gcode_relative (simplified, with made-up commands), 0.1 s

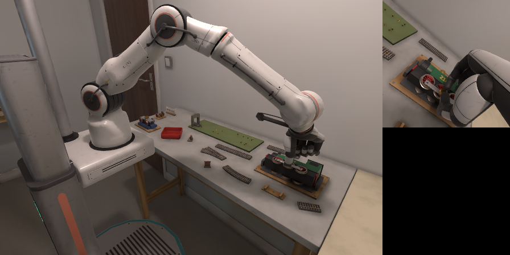R 474 -551 938, 2 0 -100, 100 5 2, 0, tips 25 51 155, 26 80 157, 9 63 99, -14 59 89, -31 57 80. Camera -232 -722 1376, 65 63 -42, 69 -72 -2

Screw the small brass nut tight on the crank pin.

G91 G1 X0.0 Y0.0 Z0.0 A0.0 B0.0 C0.0 S6.3
M100 (thumb) -1.6 -0.4 0.1
M100 (index) 1.4 0.5 0.2
